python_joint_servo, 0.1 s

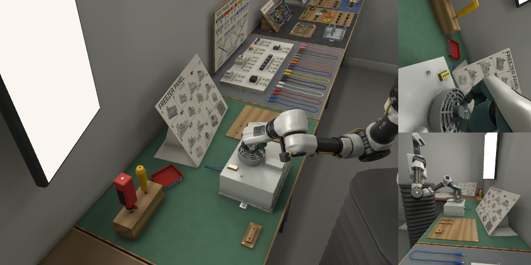R joints -13 27 131 -9 -86 13, 345 -395 142, -5 -44 -89, 99 -17 3, 10, tips 14 28 124, 16 62 125, 7 44 63, -10 43 56, -22 42 51. Torso joints 448. Base. Camera 537 440 927, -1 -76 -64, -100 4 -3
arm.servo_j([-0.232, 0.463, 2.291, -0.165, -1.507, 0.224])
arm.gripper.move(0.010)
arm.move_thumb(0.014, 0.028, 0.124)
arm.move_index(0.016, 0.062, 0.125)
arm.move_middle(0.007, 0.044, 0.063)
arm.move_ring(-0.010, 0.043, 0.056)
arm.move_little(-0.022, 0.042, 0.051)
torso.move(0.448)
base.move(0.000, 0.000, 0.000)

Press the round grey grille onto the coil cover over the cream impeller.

arm.servo_j([-0.231, 0.457, 2.291, -0.169, -1.508, 0.219])
arm.gripper.move(0.000)
arm.move_thumb(0.015, 0.036, 0.123)
arm.move_index(0.017, 0.055, 0.123)
arm.move_middle(0.006, 0.045, 0.063)
arm.move_little(-0.021, 0.041, 0.051)
